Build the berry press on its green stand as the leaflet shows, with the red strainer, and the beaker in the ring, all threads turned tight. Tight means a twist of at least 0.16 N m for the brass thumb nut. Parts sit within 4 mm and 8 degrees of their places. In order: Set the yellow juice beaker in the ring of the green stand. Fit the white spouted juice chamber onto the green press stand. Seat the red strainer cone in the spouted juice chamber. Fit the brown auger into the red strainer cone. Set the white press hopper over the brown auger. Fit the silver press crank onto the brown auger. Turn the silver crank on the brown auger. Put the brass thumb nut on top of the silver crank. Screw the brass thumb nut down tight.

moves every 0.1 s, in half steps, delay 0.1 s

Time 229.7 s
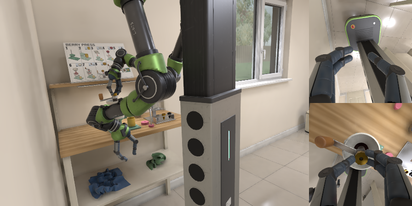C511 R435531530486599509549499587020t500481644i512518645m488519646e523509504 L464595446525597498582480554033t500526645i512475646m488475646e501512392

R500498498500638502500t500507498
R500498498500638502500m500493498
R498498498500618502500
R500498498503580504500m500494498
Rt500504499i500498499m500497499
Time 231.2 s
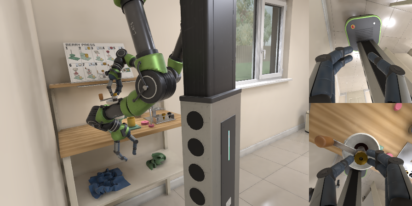C511 R435531530484598508544500590028t500476645i512522646m488522646e523509504 L464595446525597498582480554033t500526645i512475646m488475646e501512392

Ri500501500m500501500
hold
hold
R502498500500506500500t500504500i500497500m500496500
R502500500500518500500t500503499i500499500m500498500
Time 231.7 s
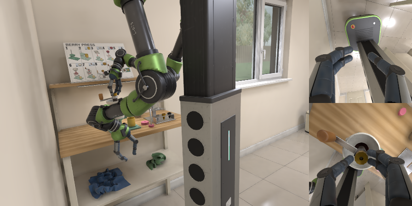C511 R435530530484599506537500593030t500476645i512523646m488523646e521508505 L464595446525597498582480554033t500526645i512475646m488475646e501512392

R500500498500554500500t500509497i500494498m500493498
R500500498500592500500t500502500i500499500m500499500
R500498498500620500500t500505499i500497499m500496499
R500498498500630502500t500509497i500495499m500493498
R500498498502632502500t500510496i500493498
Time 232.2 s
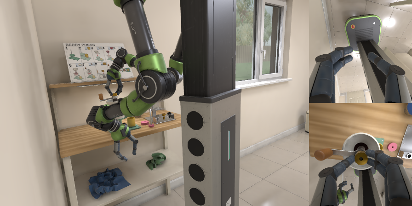C511 R435531530491599513581499559023t500480645i512520646m488520646e525510501 L464595446525597498582480554033t500526645i512475646m488475646e501512392

R500498498502626502500t500509497
R500496498502594502500i500495499
R502496498502556502500t500506498i500496499m500496499
R502496500500518502500t500502500i500499500m500498500
R504498497500490502500t500499500i500501500m500501500
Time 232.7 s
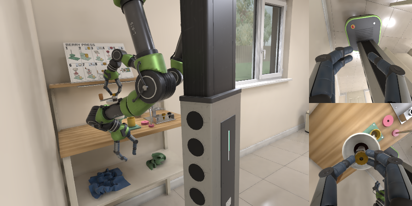C511 R435531531502599517600500491021t500481644i512519646m488519646e527511496 L464595446525597498582480554033t500526645i512475646m488475646e501512392

R506498499500446500500t500498500i500502500m500502500
R506498499500404500500
R506498499500376500500
R504498501500364502500
R504498501498362502500
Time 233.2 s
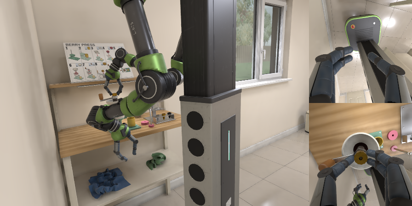C511 R435531530493599516589499545026t500478645i512521646m488521646e527511498 L464595446525597498582480554033t500526645i512475646m488475646e501512392

R504498501498368502500i500499500
R504498499498400500500
R502498500498440500500t500498501i500498501m500498501
R502498500498478498500t500503500i500499500m500497500
R502498498498510498500t500509497i500494498m500492498
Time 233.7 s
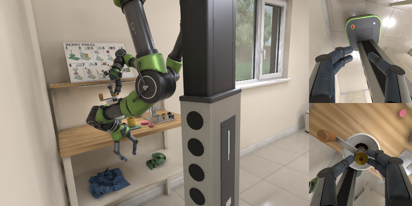C511 R435531530483598506534500594026t500477645i512520646m488521647e521508505 L464595446525597498582480554033t500526645i512475646m488475646e501512392

R502498498500554498500t500515495i500490497m500489496
R502498498500596500500t500509497i500494498m500492497
R500498498500624500500t500506498i500496499m500495498
R500498498500636502500t500505499m500495499
R500498498502638502500
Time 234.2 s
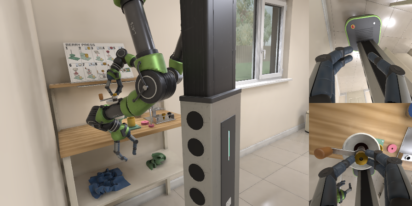C511 R435531530489599512571500570021t500480644i512518646m488519646e525510502 L464595446525597498582480554033t500526645i512475646m488475646e501512392

R500498498502632502500t500507498
R500498498502600502500
R500498498503560504500t500505499i500497500m500496499
R502498498502522502500t500501500i500499500m500499500
R504498497500492502500t500499500i500500499m500501500
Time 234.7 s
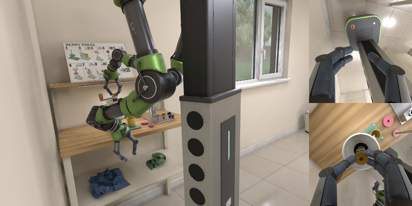C511 R435531531501599517600500494021t500480645i512519646m488519647e527511496 L464595446525597498582480554033t500526645i512475646m488475646e501512392

R504498497500446500500t500497500i500502500m500502500
R506500499500404500500
R506498499500376500500i500501500
R504498501498364500500
R504498501498362502500
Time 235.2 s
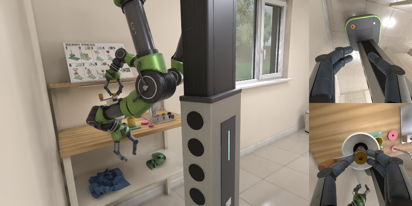C511 R435531530495599516593499536027t500477645i512521646m488521647e528511498 L464595446525597498582480554033t500526645i512475646m488475646e501512392

R502498502498368502500
R502498500498400502500i500501500m500502500
R502496500498440500500t500503501i500498501m500498500
R502496500498480498500t500504499i500497500m500495499
R504498499500510498500t500502501i500498501m500497500
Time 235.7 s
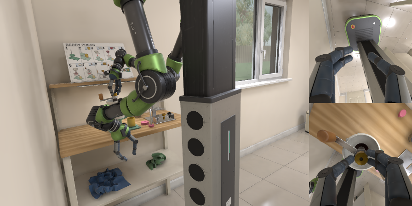C511 R435531530483598506534500594025t500478645i512521646m488521647e521508505 L464595446525597498582480554033t500526645i512475646m488475646e501512392

R502498498500554498500t500503499i500498499m500497499
R502500498500596500500t500507498i500496498m500495498
R499500496500624500500t500506498
R499498496500636502500i500497499m500496499
R500498498500638502500
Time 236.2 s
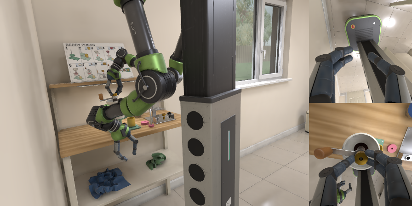C511 R435531530490599513578499562022t500480645i512519646m488519646e525510502 L464595446525597498582480554033t500526645i512475646m488475646e501512392

R500498498500632502500
R500498498502592502500
R500498498503548504500
hold
Rt500504499
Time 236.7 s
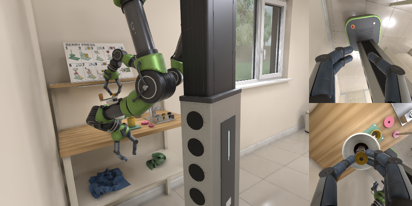C511 R435531531501599517600500496022t500480645i512519646m488519646e527511496 L464595446525597498582480554033t500526645i512475646m488475646e501512392

Rt500502500i500498500m500498500
hold
R502498498500498500500t500501500i500499500m500499500
R502498498500492500500t500500499i500500499m500499500
R504498497500466500500t500499500i500501500m500501500
R506498499500426498500t500497500i500503500m500503500
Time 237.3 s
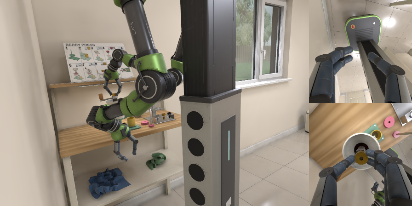C511 R435530531500599517600500498024t500479645i512520646m488520647e527511496 L464595446525597498582480554033t500526645i512475646m488475646e501512392

R506500499500392500500i500502500
R504498501500374500500
R504498501498368502500
R504498501498368500500
R504498501498388500500t500499500i500501500
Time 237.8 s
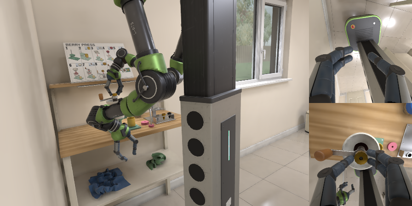C511 R435531530488598513569499572029t500476645i512522646m488523647e526510501 L464595446525597498582480554033t500526645i512475646m488475646e501512392

R502496502498424500500
Rt500501500i500499500m500498500
R502498498498494500500t500507498i500495499m500494498
R502498498500532500500t500502500i500499500m500498500
R502500498500578500500t500507498i500494499m500494499
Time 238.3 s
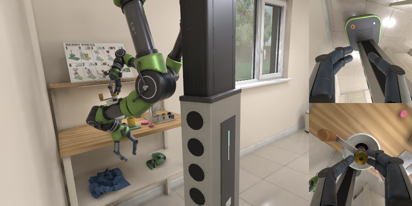C511 R435531530484598506535500594024t500479645i512521646m488520646e521508506 L464595446525597498582480554033t500526645i512475646m488475646e501512392

R502500498500614500500t500509497i500494498m500492498
R500500498500632500500
R500498498500636500500t500509497i500494498m500492497
R498498498502638502500t500508498i500496499m500494498
R498496498503616504500t500507498
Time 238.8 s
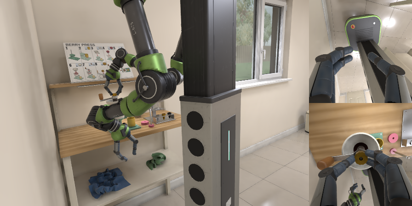C511 R435531530495599515594499535021t500480644i512518645m488518646e527511499 L464595446525597498582480554033t500526645i512475646m488475646e501512392

R500496498503578504500
Rt500503499i500498499m500497499
R502498500500508502500t500499500i500499500m500499500
R504498499500470500500t500498500i500501500m500501500
R506498499500424500500t500498500i500502500m500502500
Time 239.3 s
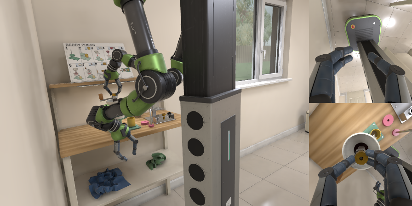C511 R435531531501599517600500493023t500479645i512519646m488519646e527511496 L464595446525597498582480554033t500526645i512475646m488475646e501512392

R506498499502388500500
R504498501500368500500
R504498501498362502500
R504498501498362502500
R504498501498382502500
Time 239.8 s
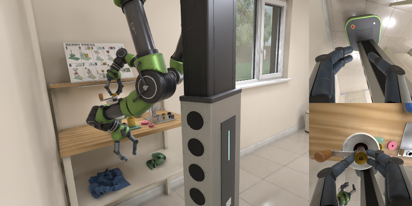C511 R435531530488598513571499570026t500478645i512521646m488521646e526511501 L464595446525597498582480554033t500526645i512475646m488475646e501512392

R502496500498420500500
Rm500499500
R502498498498492498500t500507498i500495499m500494498
R502498498500532498500t500513496i500490497m500489497
R502498498500576500500t500514495i500489497m500488496
